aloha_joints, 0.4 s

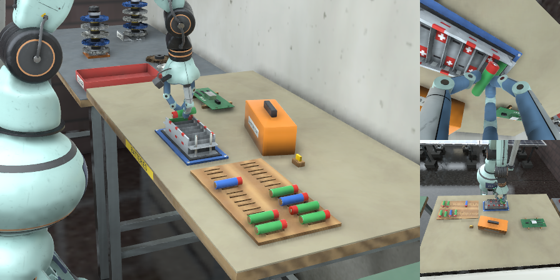R joints -4 14 132 23 22 -106, 362 61 83, 10 16 -98, 1 99 16, 10, tips 0 -24 147, 5 5 146, -6 5 146. Torso joints 289. Base. Camera -205 -1324 629, 39 83 -39, 91 -42 2
[-0.063, 0.245, 2.310, 0.394, 0.380, -1.855, 0.07, 0.000, -0.024, 0.147, 0.005, 0.005, 0.146, -0.006, 0.005, 0.146, 0.289, 0.000, 0.000, 0.000]

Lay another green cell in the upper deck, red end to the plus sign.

[-0.069, 0.268, 2.310, 0.417, 0.357, -1.874, 0.00, 0.000, -0.012, 0.142, -0.007, -0.005, 0.137, 0.005, -0.004, 0.137, 0.289, 0.000, 0.000, 0.000]
